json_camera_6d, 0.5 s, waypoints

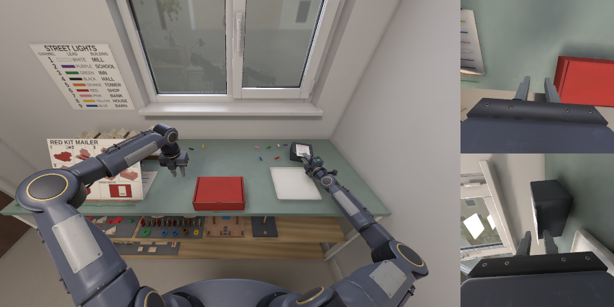R 433 21 896, -14 -55 82, 1 83 56, 25. L -238 95 715, 0 74 67, 100 0 0, 30. Base. Head 0 40. Camera 1412, 0 -76 -65
{"right": {"position": [0.433, 0.021, 0.896], "rotation": [0.990, -0.090, 0.109, 0.013, 0.827, 0.562], "gripper": 0.025}, "left": {"position": [-0.238, 0.095, 0.715], "rotation": [0.000, -0.669, 0.743, 1.000, -0.001, -0.001], "gripper": 0.030}, "base": [0.000, 0.000, 0.000], "head": [-0.001, 0.700]}

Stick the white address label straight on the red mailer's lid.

{"right": {"position": [0.433, 0.018, 0.901], "rotation": [0.990, -0.090, 0.111, 0.012, 0.825, 0.565], "gripper": 0.025}, "left": {"position": [-0.238, 0.095, 0.715], "rotation": [0.000, -0.669, 0.743, 1.000, -0.002, -0.002], "gripper": 0.030}, "base": [0.000, 0.000, 0.000], "head": [-0.001, 0.700]}
